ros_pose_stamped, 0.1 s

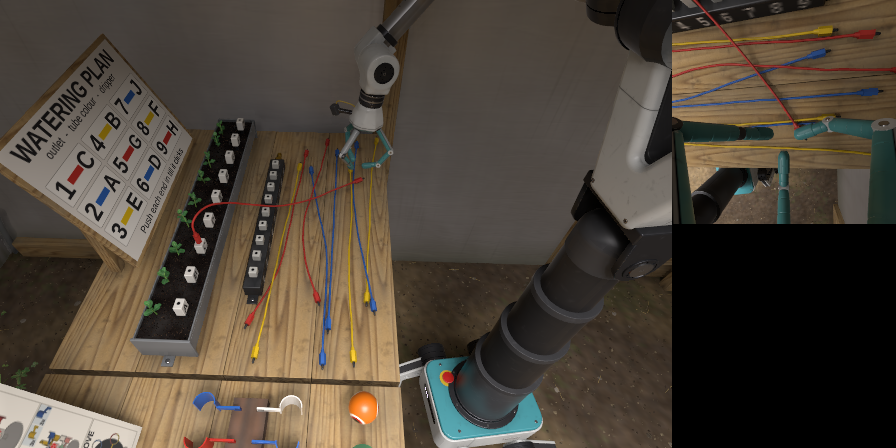R 328 -476 60, 17 10 -98, -67 -72 -18, 30, tips 0 -22 167, 18 11 167, -18 10 167. Base. Camera 473 331 786, -8 -65 -76, -99 11 1
pose: {position: {x: 0.3282, y: -0.4762, z: 0.0602}, orientation: {x: -0.925, y: 0.367, z: -0.059, w: 0.076}}
gripper: {position: 0.0297}
thumb: {thumb_x: 0.0000, thumb_y: -0.0216, thumb_z: 0.1671}
index: {index_x: 0.0181, index_y: 0.0110, index_z: 0.1674}
middle: {middle_x: -0.0183, middle_y: 0.0104, middle_z: 0.1674}
base: {forward: 0.0000, left: 0.0000, turn_left: 0.000}

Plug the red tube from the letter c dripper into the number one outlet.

pose: {position: {x: 0.3047, y: -0.4957, z: 0.0221}, orientation: {x: -0.937, y: 0.348, z: -0.011, w: 0.016}}
thumb: {thumb_x: 0.0000, thumb_y: -0.0216, thumb_z: 0.1670}
index: {index_x: 0.0182, index_y: 0.0110, index_z: 0.1673}
middle: {middle_x: -0.0183, middle_y: 0.0105, middle_z: 0.1673}
